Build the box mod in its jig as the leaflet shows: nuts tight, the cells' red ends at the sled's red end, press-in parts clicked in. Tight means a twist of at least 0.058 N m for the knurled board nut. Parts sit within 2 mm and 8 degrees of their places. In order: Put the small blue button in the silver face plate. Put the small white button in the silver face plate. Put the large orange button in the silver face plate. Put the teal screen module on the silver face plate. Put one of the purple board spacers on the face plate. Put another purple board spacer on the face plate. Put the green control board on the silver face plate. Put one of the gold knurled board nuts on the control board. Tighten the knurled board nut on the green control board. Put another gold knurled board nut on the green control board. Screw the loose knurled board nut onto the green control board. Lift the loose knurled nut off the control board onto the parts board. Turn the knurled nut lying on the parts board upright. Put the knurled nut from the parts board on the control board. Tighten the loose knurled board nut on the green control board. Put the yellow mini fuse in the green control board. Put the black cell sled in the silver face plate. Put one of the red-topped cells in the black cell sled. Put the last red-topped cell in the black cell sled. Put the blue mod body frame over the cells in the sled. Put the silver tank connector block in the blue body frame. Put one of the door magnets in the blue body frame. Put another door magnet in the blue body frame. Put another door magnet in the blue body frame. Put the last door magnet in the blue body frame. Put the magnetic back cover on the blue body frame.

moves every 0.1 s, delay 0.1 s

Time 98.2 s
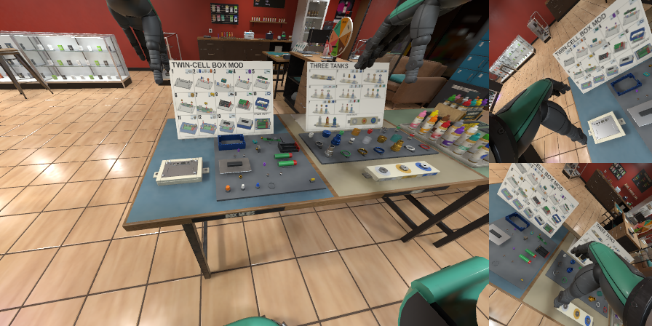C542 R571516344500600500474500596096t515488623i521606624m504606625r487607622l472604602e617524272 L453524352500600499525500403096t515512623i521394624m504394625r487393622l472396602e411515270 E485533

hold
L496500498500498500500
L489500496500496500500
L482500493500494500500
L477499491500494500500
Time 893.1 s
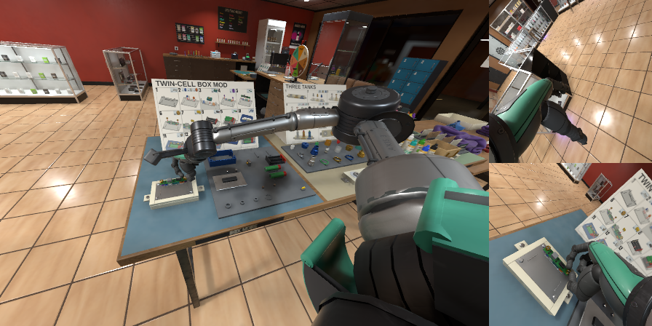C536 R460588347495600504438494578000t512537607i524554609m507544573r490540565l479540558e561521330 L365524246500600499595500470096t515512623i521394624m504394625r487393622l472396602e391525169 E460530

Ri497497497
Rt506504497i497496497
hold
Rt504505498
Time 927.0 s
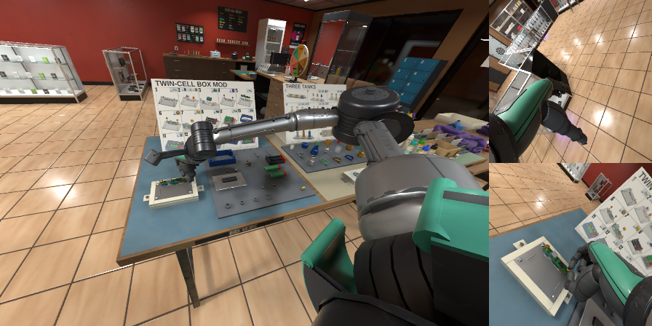C536 R460590350496600504438494579000t516536606i519555608m506544573r490541565l478540558e561523332 L365526249500600499595500470096t515512623i521394624m504394625r487393622l472396602e390527172 E460530

Rt501497500
Rt497498500i503503500
Rt492500500i506499500
Rt490502500i508497500
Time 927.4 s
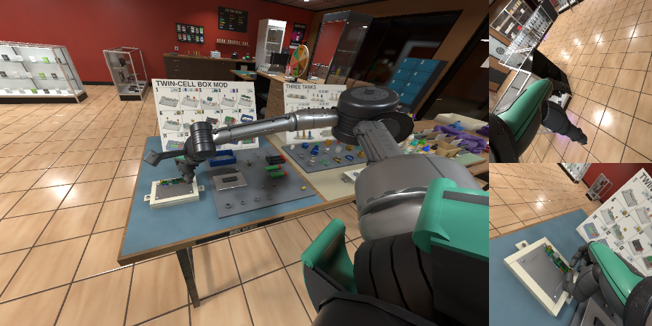C536 R460588347496600503438495578004t518533606i519560608m506544573r490541565l478540558e561522330 L365524246500600499595500470096t515512623i521394624m504394625r487393622l472396602e391525169 E460530

Ri506496500
Rt498504500i502495499
Rt503505499i497493498
Rt505507499i495491497
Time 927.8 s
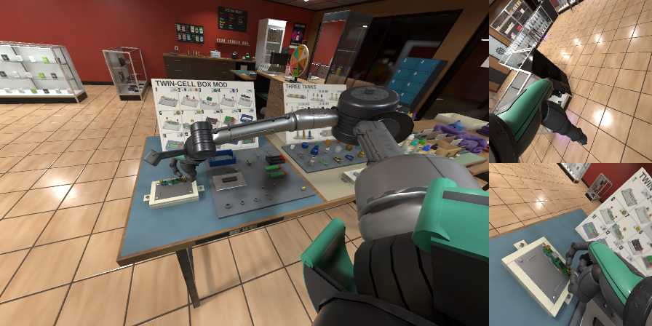C536 R460588347496600504438494578000t509536606i528558609m506544573r490541565l478540558e561521330 L365524246500600499595500470096t515512623i521394624m504394625r487393622l472396602e391525169 E460530

Rt505504499i495492497
hold
Ri496494496
Rt505502499i497497498
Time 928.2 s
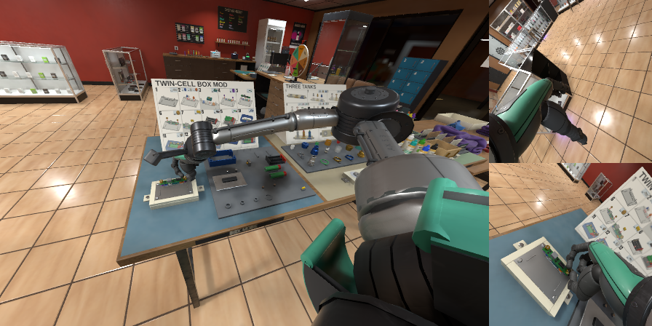C536 R460588347496600504438494578000t511539605i525553608m506544573r490541565l478540558e561521330 L366524246500600499595500470096t515512623i521394624m504394625r487393622l472396602e391525169 E460530

Rt506501499i497497498
Rt507501498i497497497
Rt507502498i497497497
Rt507503498i498497498
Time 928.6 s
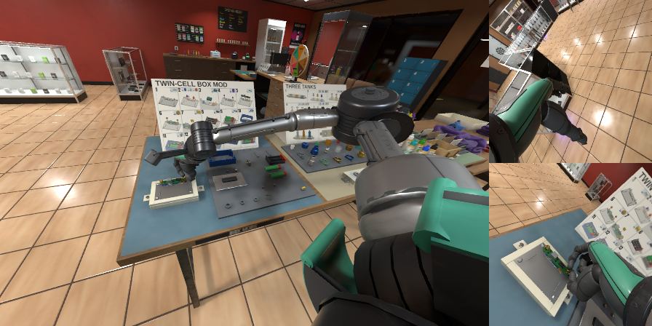C536 R460588347496600504438494578000t513537606i521555608m506544573r490541565l478540558e561522330 L366524246500600499595500470096t515512623i521394624m504394625r487393622l472396602e391525169 E460530

hold
Rt503503498
Rt503500499i500500499
Rt502498500i499504500
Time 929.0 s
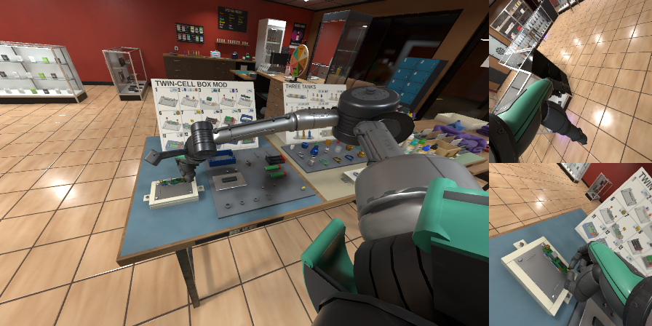C536 R460590350496600504438494579000t516536606i519555608m506544573r490541565l478540558e561523332 L365526249500600499595500470096t515512623i521394624m504394625r487393622l472396602e390527172 E460530

Rt502497500i499505500
hold
Rt500498500i500502500
Rt499499500
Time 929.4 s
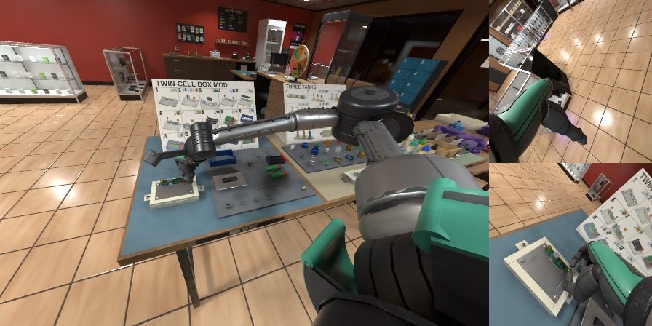C536 R460588347496600503438495578004t518534605i518560608m506544573r490541565l478540558e561522330 L365524246500600499595500470096t515512623i521394624m504394625r487393622l472396602e391525169 E460530

Ri501500500
Rt500500501i500501500
Rt500499501m500500501r500499501l500499501
hold
Rt500502500i500497500l501499501
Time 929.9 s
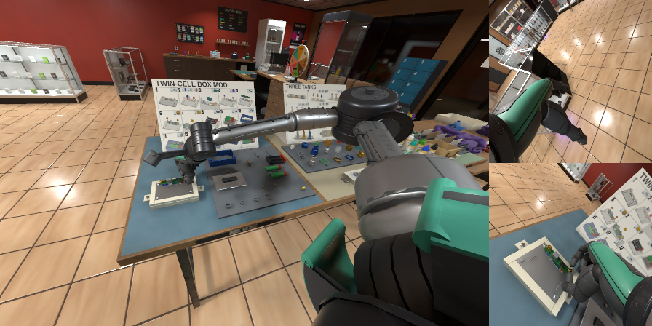C536 R460588347496600503438495578006t518532606i518561608m506544574r490540566l478539559e561522330 L365524246500600499595500470096t515512623i521394624m504394625r487393622l472396602e391525169 E460530

Rt500505500i500495500
Ri500495500
Ri501495500
Rt500497500i500499500
Rt500501498i501496498m500499499r500500499l500500499
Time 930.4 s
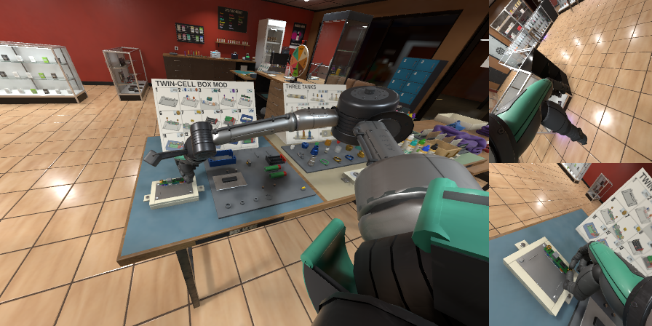C536 R460588347496600504438494578000t518536607i519557609m506544574r490540566l479539560e561521330 L366524246500600499595500470096t515512623i521394624m504394625r487393622l472396602e391525169 E460530

Rt500503498i500496497m500499498r500501498
Rl500501498
Rm500500498
Ri501496498r500500499
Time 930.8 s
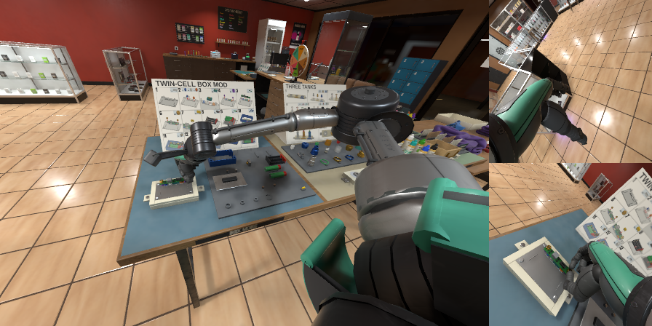C536 R460588347496600503438495578000t518536606i519556608m506543572r490541564l479540558e561521330 L366524246500600499595500470096t515512623i521394624m504394625r487393622l472396602e391525169 E460530

hold
hold
hold
hold
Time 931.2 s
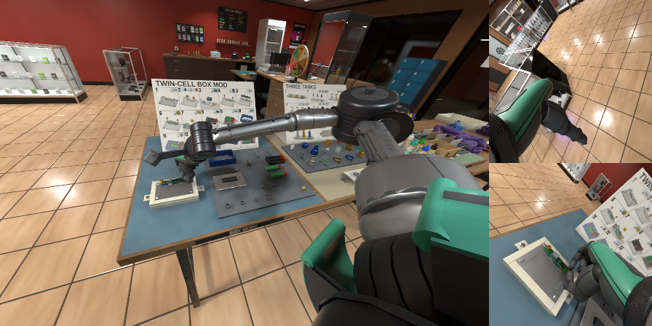C536 R460588347496600503438495578000t518536606i519556608m506543571r490541563l479540557e561522330 L366524246500600499595500470096t515512623i521394624m504394625r487393622l472396602e391525169 E460530

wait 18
R500500500500501500500
R500500500500503500500
R500500500500504500500
R500500500500504500500
R500500500500504500500
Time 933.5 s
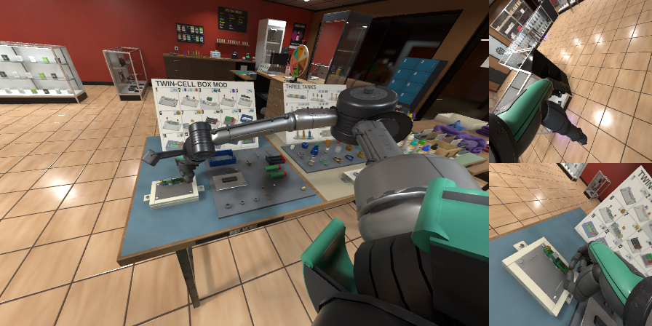C536 R460588347496600503441495581000t518536606i519556608m506543571r490541563l479540557e560521331 L365524246500600499595500470096t515512623i521394624m504394625r487393622l472396602e391525169 E460530

R501500500500504500500
R501500500500504500500
R500500500500504500500
R500500500500504500500
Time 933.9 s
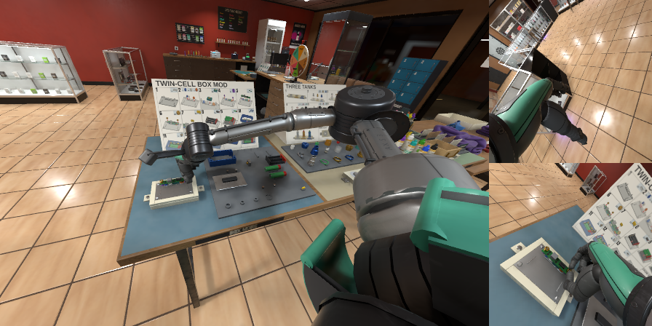C536 R460588347496600504445495583000t518536606i519556608m506543571r490541563l479540557e559521331 L365524246500600499595500470096t515512623i521394624m504394625r487393622l472396602e391525169 E460530

R500500500500504500500
R500500500500504500500
R500500500500504500500
R500500500500504500500
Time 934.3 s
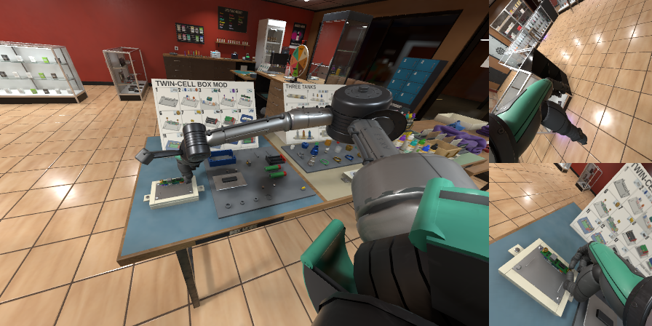C536 R460588347496600504451495587000t518536606i519556608m506543571r490541563l479540557e558521331 L365524246500600499595500470096t515512623i521394624m504394625r487393622l472396602e391525169 E460530

R500500500500504500500
R500500500500504500500
R500500499500504501500
R500500499500504500500
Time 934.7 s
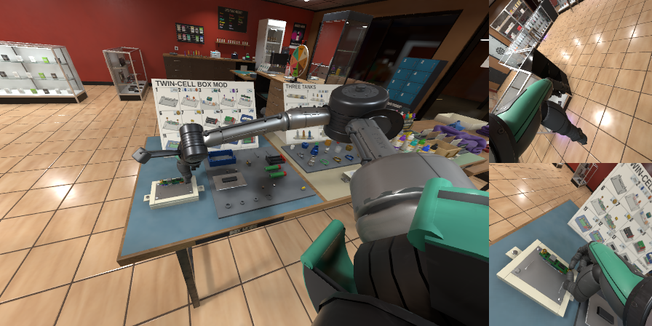C536 R460588347496600504456495590000t518536606i519556608m506543571r490541563l479540557e556521331 L366524246500600499595500470096t515512623i521394624m504394625r487393622l472396602e391525169 E460530

R500500500500504500500
R500500500499504500500
R501500500500504500500
R501500500500504500500
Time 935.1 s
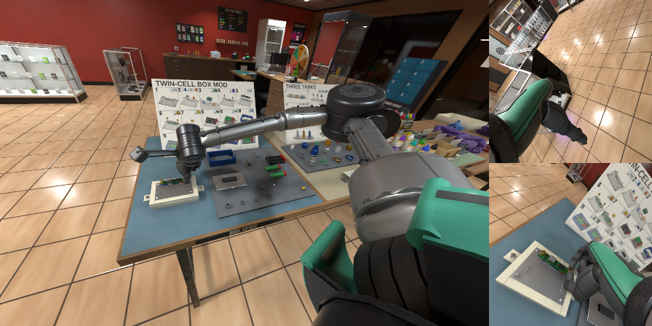C536 R460588347496600504460495592000t518536606i519556608m506543571r490541563l479540557e555521331 L365524246500600499595500470096t515512623i521394624m504394625r487393622l472396602e391525169 E460530

R500500500500504500500
R500500500500504500500
R500500499500503500500
R500500499500504500500
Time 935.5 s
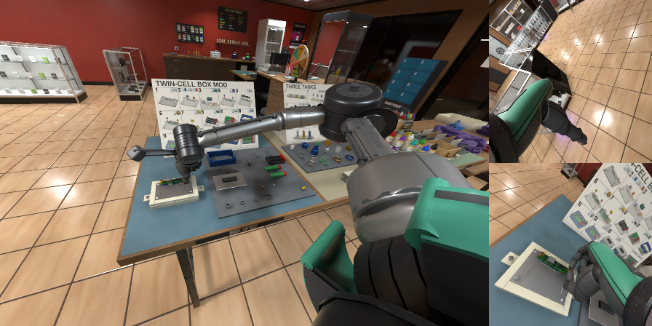C536 R460588347496600504466495594000t518536606i519556608m506543571r490541563l479540557e553521332 L365524246500600499595500470096t515512623i521394624m504394625r487393622l472396602e391525169 E460530

R500500500500504500500
R500500500500504500500
R500500500500503501500
hold
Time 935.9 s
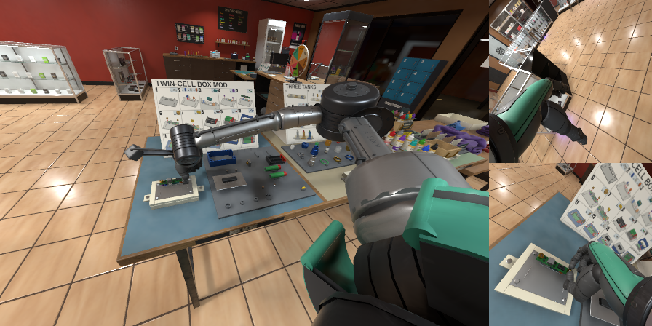C536 R460588347496600504471495596000t517536606i519556608m506543571r490541563l479540557e552521332 L366524246500600499595500470096t515512623i521394624m504394625r487393622l472396602e391525169 E460530

hold
Ri500497498
Rt500501500i500499500
Rt500499500i500501500
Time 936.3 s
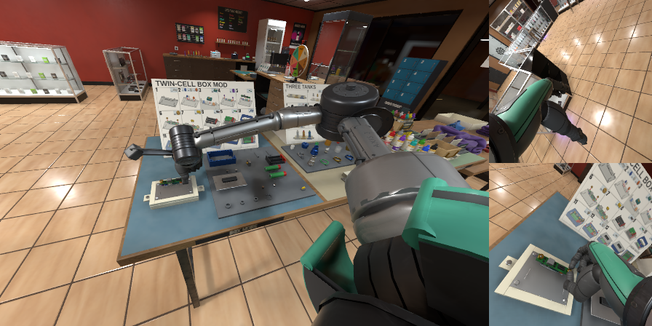C536 R460588347495600504472495596000t517536606i519556608m506543571r490541563l479540557e552521332 L365524246500600499595500470096t515512623i521394624m504394625r487393622l472396602e391525169 E460530

Rt500498500
Rt500497500i500502500
Rt500497500i500503500
Rt500494501i499508500m500500501r500500501
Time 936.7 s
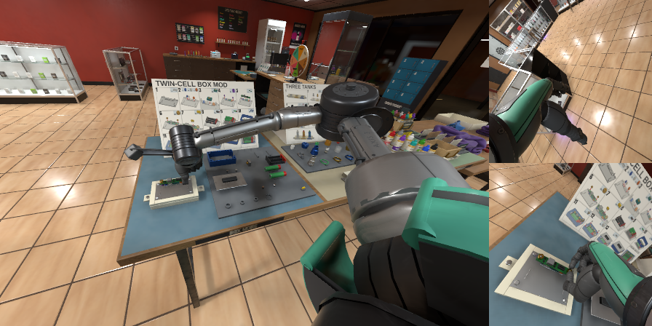C536 R460589347495600504472495596001t517534606i519557608m506543571r490541563l479540557e552521332 L365524246500600499595500470096t515512623i521394624m504394625r487393622l472396602e391525169 E460530

Rt500492502i499510500m500500502l500500501
Rt500494501i499508500r500500502
Ri499504500m500500502l500500501
Rt500500499
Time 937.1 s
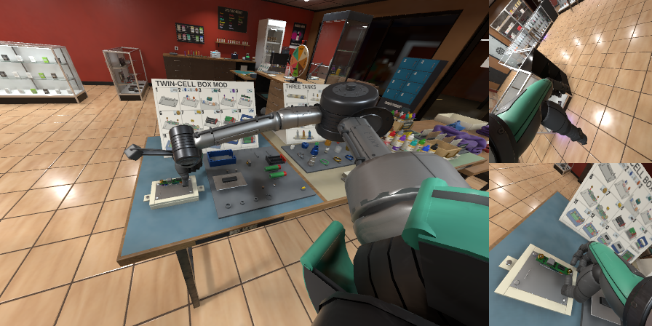C536 R460589347495600504472495596014t517526607i518567608m506543573r490541565l479540558e552521332 L366524246500600499595500470096t515512623i521394624m504394625r487393622l472396602e391525169 E460530

Rl500499501
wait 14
R500499500500493499500
R500499500500486499500
R501499500501483499500
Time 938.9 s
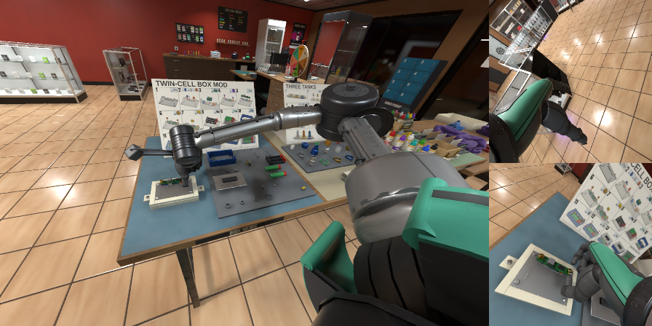C536 R460588347496600504469495595014t517526606i517568608m506543574r490541566l478539559e553521332 L365524246500600499595500470096t515512623i521394624m504394625r487393622l472396602e391525169 E460530

R500500500501483500500
R500500500500483500500
R500500500500483499500
R500500500501483499500e512499498
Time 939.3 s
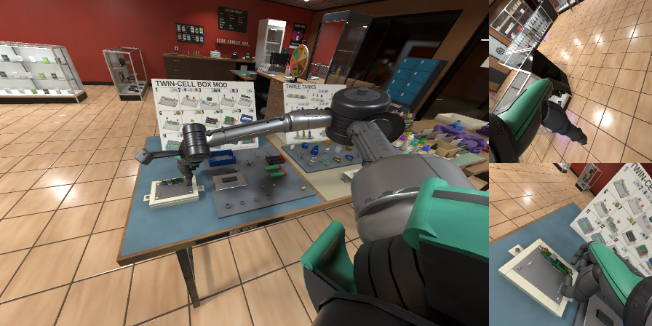C536 R460588347496600504447495585014t517526606i517568608m506543574r490541566l478539559e559523331 L365524246500600499595500470096t515512623i521394624m504394625r487393622l472396602e391525169 E460530

R500500501501483500500
R500499500500483500500
R500500500500483500500
R500500500500483500500
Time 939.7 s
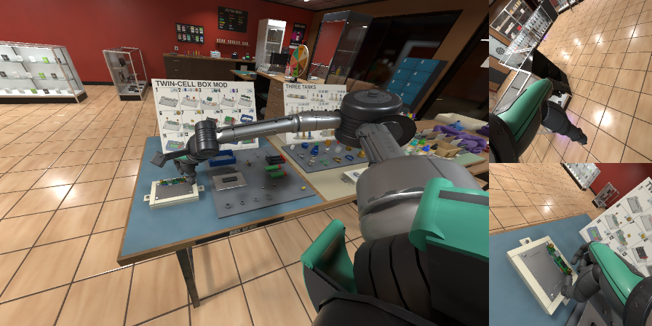C536 R460588347496600504428494569014t517526606i517568608m506543574r490541566l478539559e564523330 L366524246500600499595500470096t515512623i521394624m504394625r487393622l472396602e391525169 E460530

R500500500501485500500
R500499500501490500500
hold
hold
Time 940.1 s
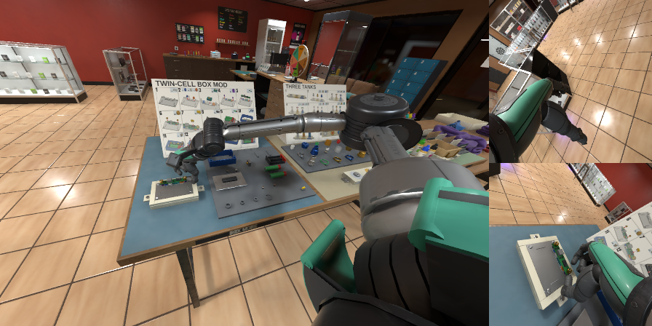C536 R460588347495600504415494552014t517526606i517568608m506543574r490541566l478539559e566524329 L365524246500600499595500470096t515512623i521394624m504394625r487393622l472396602e391525169 E460530

R500500500
Rt500503500i500497500
Rt500505500i500495500
Ri501495500
Ri501495500
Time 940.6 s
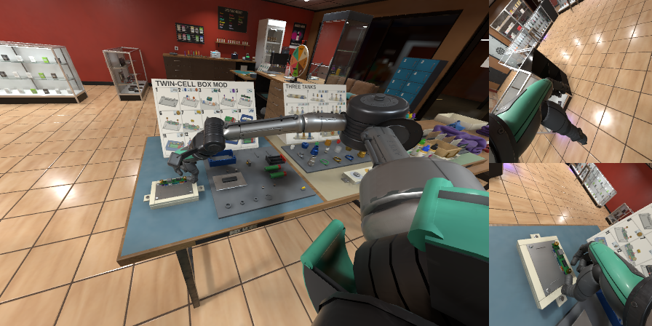C536 R460588347495600504415494552010t517530606i517565608m506543574r490541566l478539559e566524329 L365524246500600499595500470096t515512623i521394624m504394625r487393622l472396602e391525169 E460530

Ri501495500
Rt500501500i500495500
Rt500502500i500495500
Rt500503500i500495500
